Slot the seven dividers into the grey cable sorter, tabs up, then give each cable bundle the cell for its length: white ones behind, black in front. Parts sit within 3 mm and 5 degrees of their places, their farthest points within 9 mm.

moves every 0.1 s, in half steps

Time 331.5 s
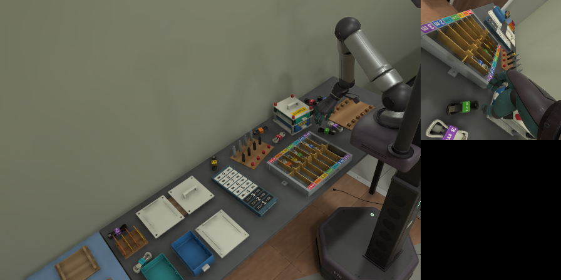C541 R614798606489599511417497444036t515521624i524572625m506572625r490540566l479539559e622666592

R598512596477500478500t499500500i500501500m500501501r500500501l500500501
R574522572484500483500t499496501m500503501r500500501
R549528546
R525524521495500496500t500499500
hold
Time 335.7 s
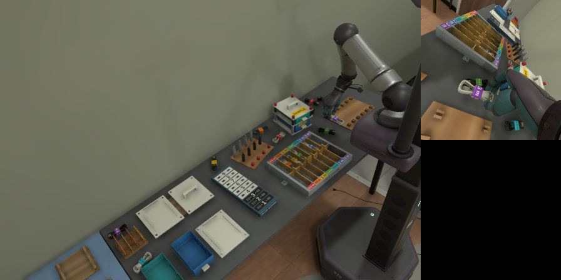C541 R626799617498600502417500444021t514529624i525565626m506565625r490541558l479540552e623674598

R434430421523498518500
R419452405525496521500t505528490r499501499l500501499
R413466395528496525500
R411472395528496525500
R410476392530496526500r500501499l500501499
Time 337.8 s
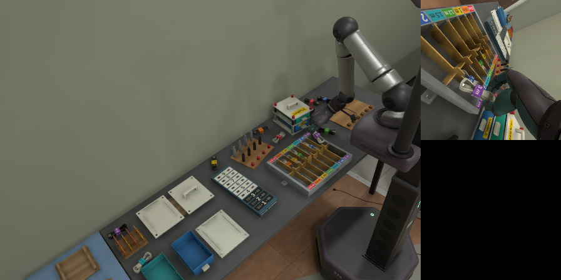C541 R596796586471590533420497440021t516529624i523566626m506565625r490543556l478542551e618662587

R504510500497508505500
R504512500496508505500
R504520500496508503500
R504528500498506504500t503527490i498483494m500489496
R503536499499504502500
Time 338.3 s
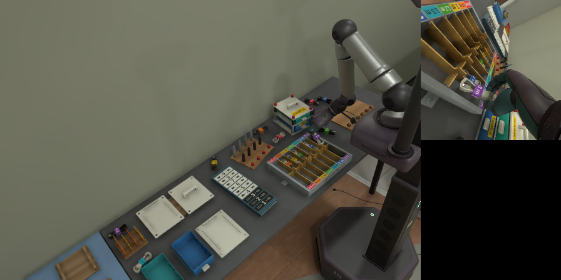C541 R596799586471590533417493444021t516529624i523566626m506565625r490543556l478542551e618667591

R503538499
R503536499
R504530497
R503520499
hold
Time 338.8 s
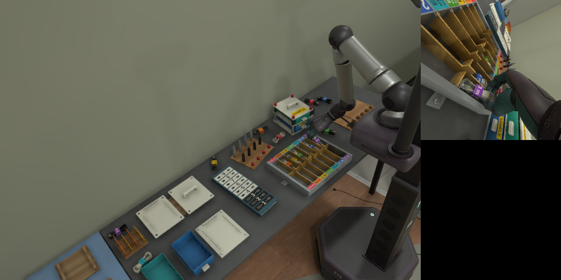C541 R597806586471590533417493445021t515529624i523566626m506565625r490543556l478542551e617675594

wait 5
R503500499
hold
Rt502527490
hold
hold
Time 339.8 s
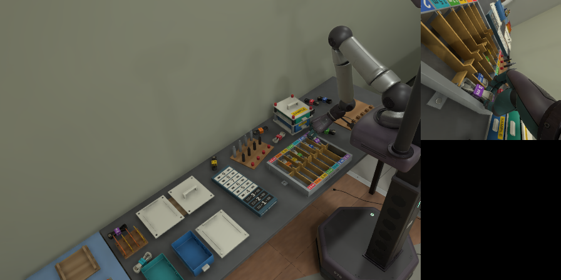C541 R597807586471590533417493445021t515529624i523566626m506565625r490543556l478542551e617675595

Rt501514496i499491498m500494498
Rt501500500i500500501m500499500
Rt500498500i500502500m500502500
Rt500496500i500504500m500504500
Rt500490500i500510500m500511500r500499502l500499501
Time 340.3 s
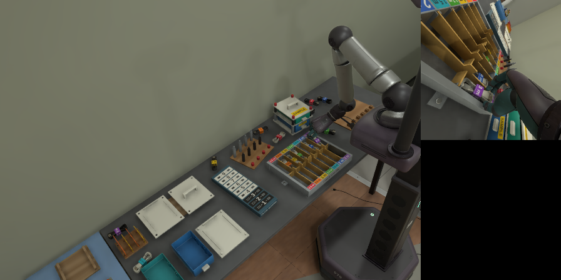C541 R597807586471590533417493445027t515526624i523567626m506567625r490543556l478542551e617675595

Rt500477500i500518500m500518500r500500504l501497503
Rt500471500i500536498m500530500r500499504l501498505
Rt501474499i500531497m500525500
Ri500518498m500520499r500497504l500500502
R503488499498500499500t500510499i501487500m500489499r500498506l500500505
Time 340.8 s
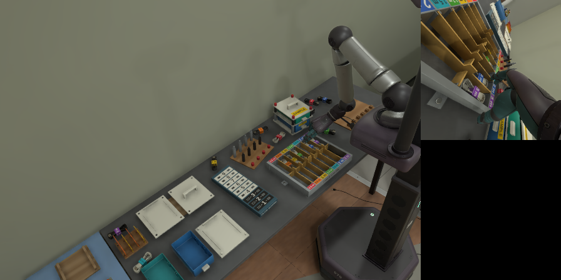C541 R597807586471590533417493445096t515492624i523606624m506601626r490541561l479539556e617675595

R503470499496500498500t500513500i500484501m500489499
R505452507493496492500t500512500i500488500m500489500
R511444519491488487500t500512500i500489500m500488500
R520450532490478480500t500513500i500487500m500488500
R528466543490470475500t500512500i500488500m500488500
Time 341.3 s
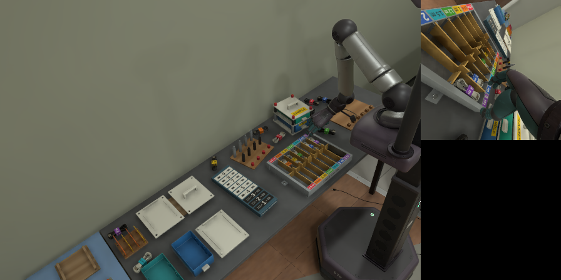C541 R598799588474593527419495441054t515513624i524582626m506581625r490540566l478539560e619665589

R534480550492466471500t500501500i500499500m500499500
R535488552493466468500t500510499i500496500m500495499r500500498l501500498
R536492553496466467500t500502500i500496500m500496500r500500499l501500500
R535494551497466465500t500503500i500495500r500500501
R536496549499464466500t500508499i500494499m500495499r500500499l500500499
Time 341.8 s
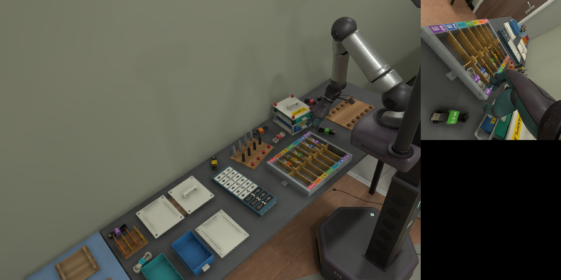C541 R605797597488598519435507424038t515521624i524574625m506574625r490540566l479539559e615661584

R536496549499464466500t500499500i500499500m501500500r500500501l499500500
R534502548501466467500t500498500l500500501
R531514546502468468500m500502501r500500501l500500501
R527528535503474475500
R517536524503482484500
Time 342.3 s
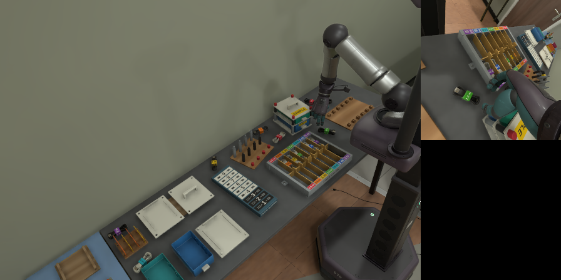C541 R611798606505598518457518412038t515520624i524573625m506574625r490540566l479539560e606667581

R510534512502490492500
R505522504
hold
hold
hold
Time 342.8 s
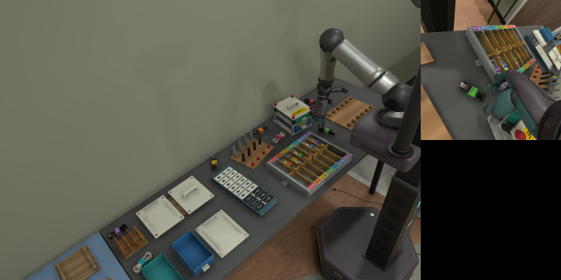C541 R613803608508598519461521410038t515520624i524573625m506574625r490540566l478539560e604671582

hold
R503514499
R502532501500498500500
R502550501
R502560501500498500500
R503556499
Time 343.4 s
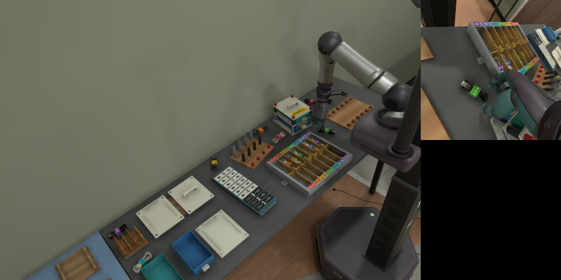C541 R612809608508598519462520410038t515520624i524573625m506574625r490540566l478539560e603676585

R503546499
R503528499
R501514498
hold
hold
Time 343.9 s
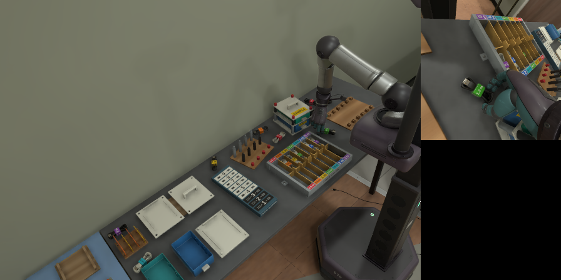C541 R613815608508598519462521410038t515520624i524573625m506574625r490540566l478539560e602681587

hold
Rt500506500i500494500m500494500
Rt500512500i500488500m500488500
Rt500509500i500492500m500491500
Rt500506499i500498499m500498499r500500499l500500499
Rt502517495i499494497m500496497r500500497l501500497
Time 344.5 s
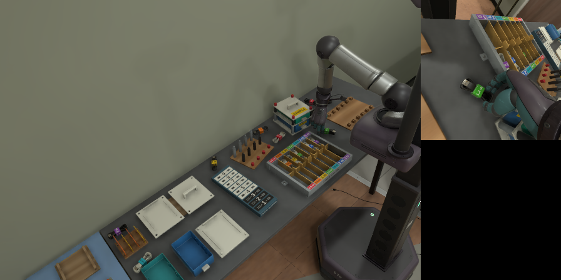C541 R613815608508598519462521410026t515526625i524566626m506566626r490540566l478539560e602681587

Rt503526491i498489496m499490495
R503496499t503525491i498487496m499488495r500500497l501501497
R503482499t503525491i498484496m499486495r500500497l501500497
R503462499i498484495r500500497l500500498
R500432500r500500497l500500498
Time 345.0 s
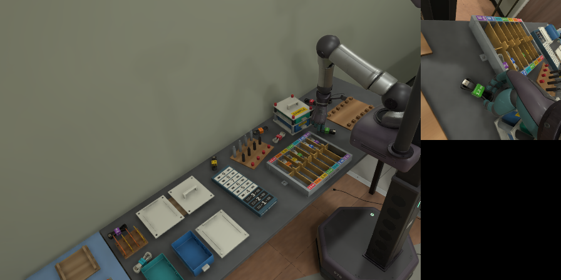C541 R613813608508598519462521410023t515529624i524567626m505567625r490540561l479539555e603679586

R501406498t502518495i498488497m500490497r500500497l500500498
R510394489501508507500t502519494l500501498e532410467
R518398482501514516500t502522493i498487496m500489496r500501497l500501498
R524420474500522522500t502524491i498485495m500487494
R527446473501524525500t503526491l500501499
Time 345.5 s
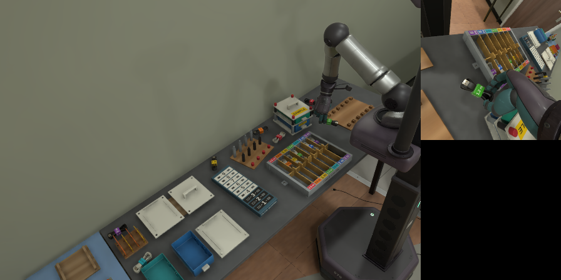C541 R614795606503598519456519412023t515529624i523567626m506566625r490541557l479541552e609663581

R523468476501520521500r499501499l500501499
R516482481502514514500
R511490487
R506496492500504504500r500502499
hold
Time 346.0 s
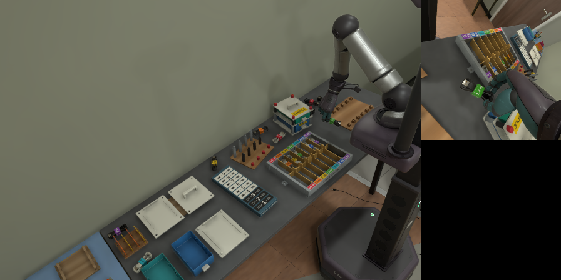C541 R617791603495598520446515417023t515529624i523566625m506566625r490542556l478542551e616658581

hold
hold
hold
B498506500
B496518500
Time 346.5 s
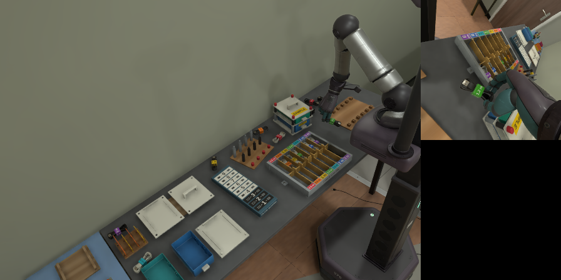C541 R616791602494598520446514417023t515529624i523566625m506566625r490543556l478542551e616658581

B493532500
B490544500
B487552499
B486558499
B486561499
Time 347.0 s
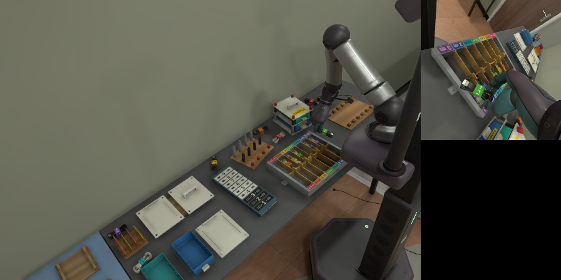C541 R600791580495598520446514417023t515529624i523566625m506566625r490543556l478542551e601658562

B486561500
B486558500
B488552500
B490544499
B492533499
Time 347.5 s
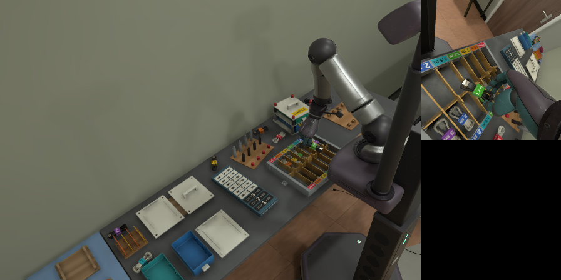C541 R582791557495598520445514417023t515529624i523566625m506566625r490543556l478542551e582658538

Rt502526490m500488495 B495521500
hold
hold
hold
hold
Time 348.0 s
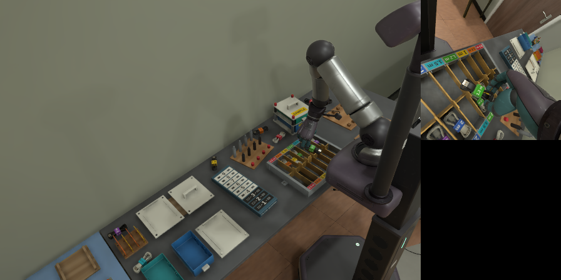C541 R580791555495598520445514417023t514529624i523566626m506567625r490543556l478542551e579658534

hold
hold
hold
hold
R505498494501504503500
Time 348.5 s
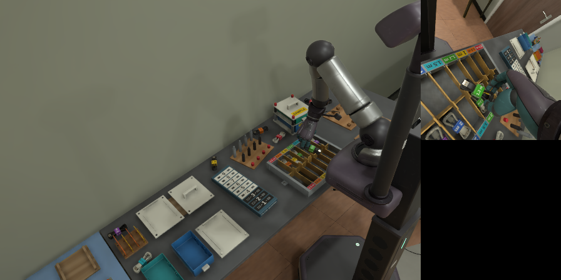C541 R580791554495598520445514417023t514529624i523566626m506567625r490543556l478542551e579658533

R510496489503508508500
R517492479504516515500
R524490474505522522500
R529488467507526526500
R531488464509528527500
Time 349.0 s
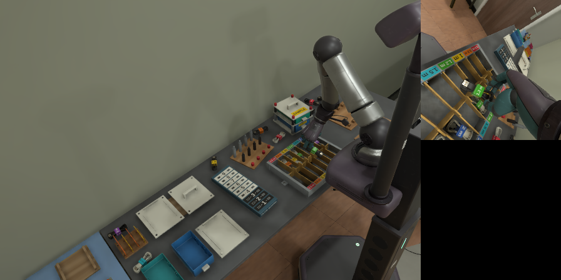C541 R583790550486596524434509425023t514529624i523566626m506567625r490543556l478542551e586655535

R532490462511530528500
R530496461513530528500
R528512465512528526500
R524528469512524521500
R518538477508516515500
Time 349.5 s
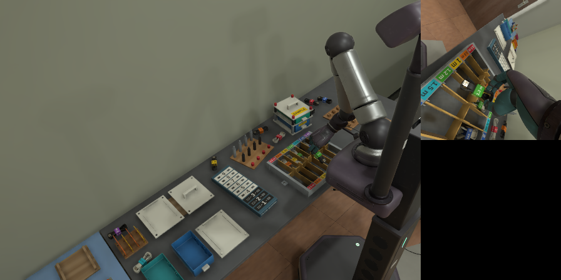C541 R588791544475590535421502439023t514529624i523566626m506567625r490543556l478542551e599657543

R509538486
R504526491
hold
hold
hold
R503500499
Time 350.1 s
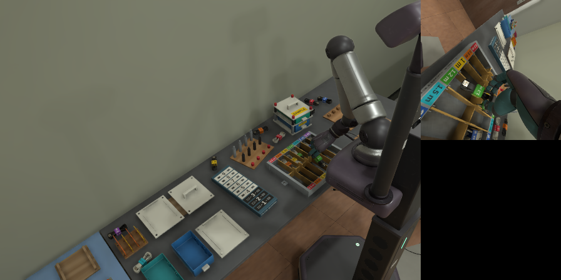C541 R588796543474589537419501441023t514529624i523566626m506567625r490543556l478542551e601663548

hold
hold
R503508499498502499500
R504518497498504499500
R503530499497504501500
R503536499
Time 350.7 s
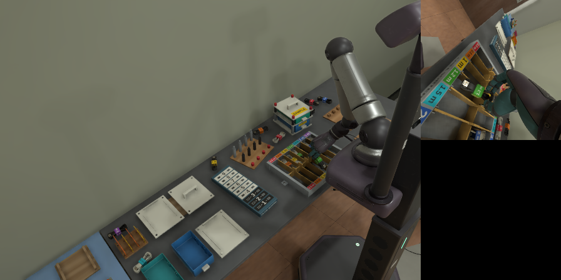C541 R589799543474589537418500442023t514529624i523566626m506567625r490543556l478542551e602665550

R503538499t504525491i498484495
R501538498
R501536498
R501530498
R501520498
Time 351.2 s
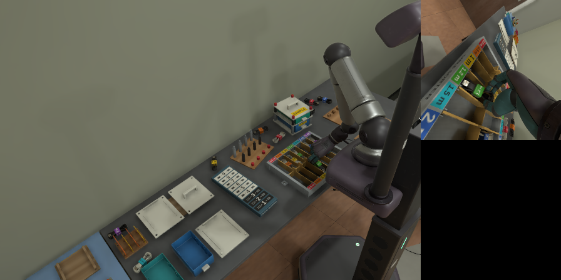C541 R589806543474590536418500443023t515529624i523566626m506567625r490543556l478542551e602674555

hold
hold
hold
hold
Rt501513497i499492498m500494498
Rt501500500i500499500m500499500
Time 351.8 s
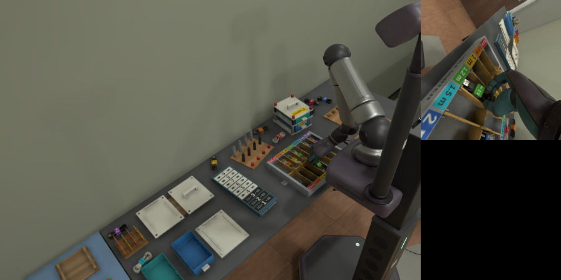C541 R589807543474590536418500443023t515528624i523566626m506567625r490543556l478542551e602675555

Rt500498500i500502500m500502500
Rt500497500i500504500m500504500
Rt500490500i500507500m500511500r500499502l500499501
R501500498t500478500i500519500m500521500r500497503l500499503
Rt500469500i501533500m500528500r500498506l500499503
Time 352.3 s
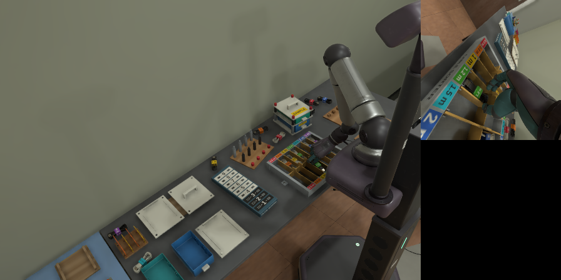C541 R589807543474590537418500443043t515516624i523570625m506579626r490542557l478541552e602675555

Rt500472499i500546495m500523501r500499504l501499505
R495500496500500500500i500549491m500518499
R490494493498500499500t500510499i502504499m500490499r500500505l501499505
R484476492495500497500t500514501i502497498m500490499
R483452498493504496500t500513500i502510497m500489500
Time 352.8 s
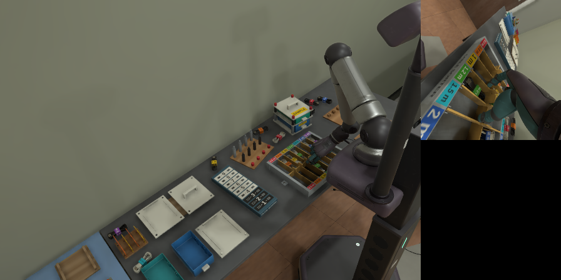C541 R589806543475590536418500443070t515501625i523579627m506592625r490540565l479539559e602673554

R498430523493516496500t500511500i500499499m500488500
R506428543493530496500t500511500i500495499m500488500
R504442560495540497500t500511500m500488500
R503458571495546497500t500510500m500495500
R503470575495548497500t500503500i500498500m500495500
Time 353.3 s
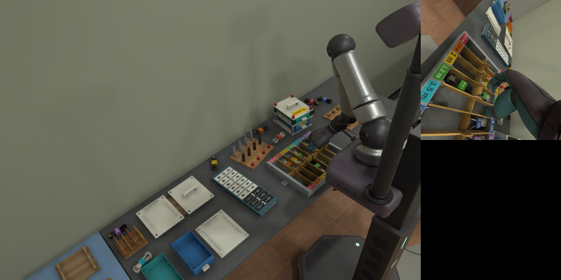C541 R589794551484592535409500459044t515516625i524574625m506577626r490540566l479539560e602660546

R504474578493550496500t500503500m500496500
R504474578492550498500i500499500m500498500
R504474578494552499500t501511498i500494499m500495498r500500498l500500498
R504476578494552499500t500503500i500498500m500498500r500499500l500500499
R504476580494552499500t500499500i500501500m500499500r500500501l500500501
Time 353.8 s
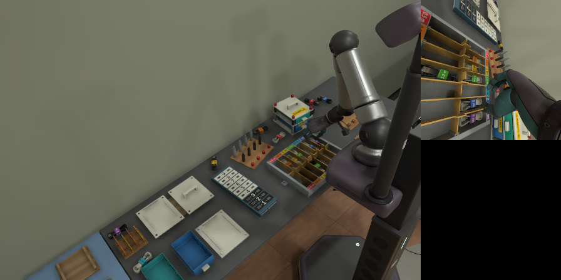C541 R591790566498594533400500492031t515524624i524570625m506572624r490540565l479539559e603655542

R504476578493552501500m500502501l500500501
R504474580493550501500t500498500m500501500
R506474579493550501500i500501500
R506476579495550502500
R507476577494552504500
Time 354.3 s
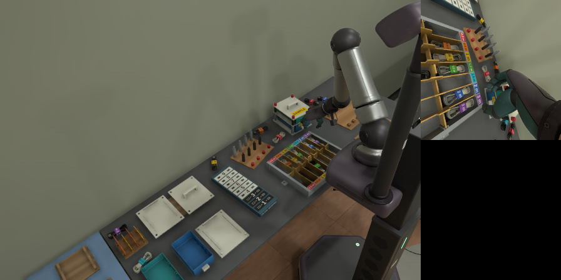C541 R592785582508596527404500526037t515521624i524573625m506573625r490540566l479539560e603651539

R508478575494552504500
R511478574494552504500
R512480572494550504500
R512480571494550504500
R515480570496550505500
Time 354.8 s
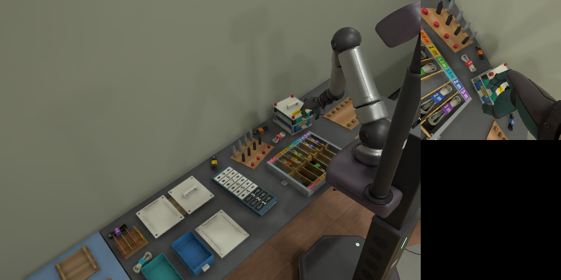C541 R594781596514597519418500558037t515521624i524573625m506573625r490540566l479539560e603650538

R515480570496552505500
R516480568496552505500
R516482568495552506500
R516480568496550507500
R516480568496550507500
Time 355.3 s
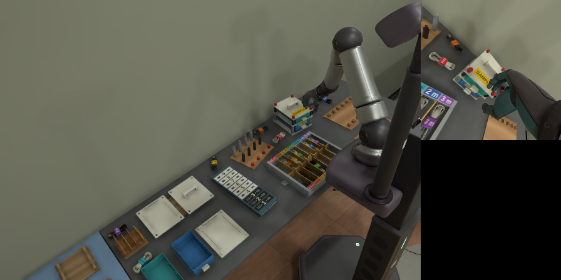C541 R597778610515598510443501582037t515521624i524573625m506573625r490540566l479539560e605651539

R516480568496550507500
R518482569499552506500
R518484569499552506500
R517490566499550506500
R518496564498550508500
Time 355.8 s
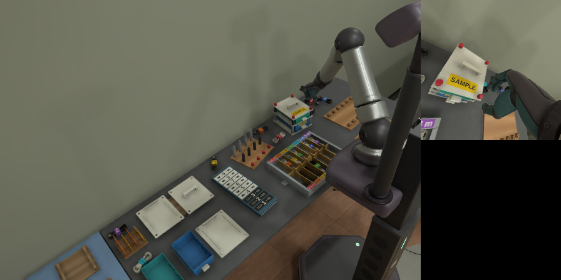C541 R600775623513599503475500597037t515521624i524573625m506573625r490540566l479539560e607653542

R521502561498550508500
R521506561500552509500
R524510561501552507500
R522512560501550507500
R523514558503550508500
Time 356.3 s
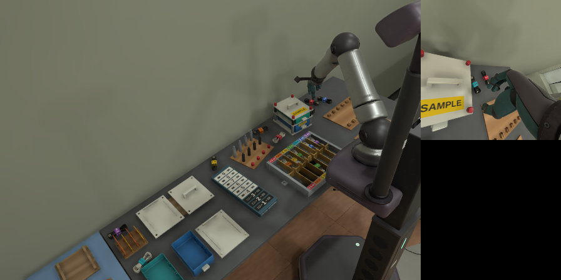C541 R603777636507600499509501600037t515521624i524573625m506573625r490540566l479539560e605661548

R523516558503550508500e485552531
R524520556504550506500e483560534
R524534556504550506500
R525558554504550506500
R523584549504546506500
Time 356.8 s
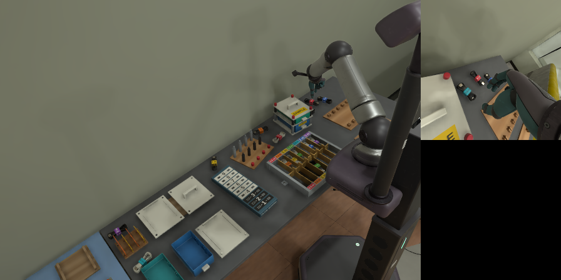C541 R608782647502600499542501591037t515521624i524573625m506573625r490540566l479539560e602673554

R516606535503534504500
R510608520503522504500
R505590507502512501500
R504562502
hold
